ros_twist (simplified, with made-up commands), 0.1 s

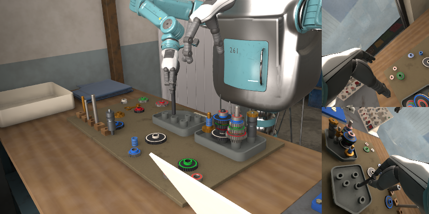R 449 -67 950, 0 0 -100, 80 59 0, 2, tips 15 34 124, 16 57 125, 6 44 63. L 549 180 1112, 0 0 -100, -100 0 0, 96, tips 15 12 123, 21 -106 124, 4 -106 125. Base. Camera 1048 652 1227, -57 -75 -34, -78 62 -6

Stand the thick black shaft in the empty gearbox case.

right_twist: {linear: {x: 0.003, y: 0.007, z: -0.011}, angular: {x: 0.00, y: 0.00, z: 0.00}}
right_gripper: {position: 0.000}
right_thumb: {thumb_x: 0.000, thumb_y: 0.000, thumb_z: 0.000}
right_index: {index_x: 0.000, index_y: 0.000, index_z: 0.000}
right_middle: {middle_x: 0.000, middle_y: 0.000, middle_z: 0.000}
left_twist: {linear: {x: 0.000, y: 0.000, z: 0.000}, angular: {x: 0.00, y: 0.00, z: 0.00}}
left_gripper: {position: 0.096}
left_thumb: {thumb_x: 0.000, thumb_y: 0.000, thumb_z: 0.000}
left_index: {index_x: 0.000, index_y: 0.000, index_z: 0.000}
left_middle: {middle_x: 0.000, middle_y: 0.000, middle_z: 0.000}
cmd_vel: {linear: {x: 0.000, y: 0.000}, angular: {z: 0.00}}
